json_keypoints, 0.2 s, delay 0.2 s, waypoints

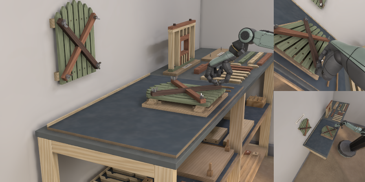R 502 -244 79, 0 0 -100, 94 -34 0, 2, tips 22 40 129, 24 71 131, 8 53 80, -14 50 71. Base. Camera 726 1496 580, 9 -95 -29, -100 -8 -2
{"arm": {"points": [502.3, -244.2, 198.9, 491.7, -240.6, 78.9, 512.8, -248.2, 78.9], "thumb": [21.8, 40.4, 128.8], "index": [24.3, 70.7, 131.2], "middle": [8.3, 53.3, 80.1], "ring": [-13.5, 50.3, 70.9]}, "base": [0.0, 0.0, 0.000]}

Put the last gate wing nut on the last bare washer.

{"arm": {"points": [501.6, -240.9, 203.1, 489.5, -236.7, 83.1, 514.2, -245.5, 83.1], "thumb": [21.6, 36.6, 128.8], "index": [23.6, 73.5, 131.2], "middle": [8.3, 52.9, 80.2], "ring": [-13.5, 49.1, 72.0]}}
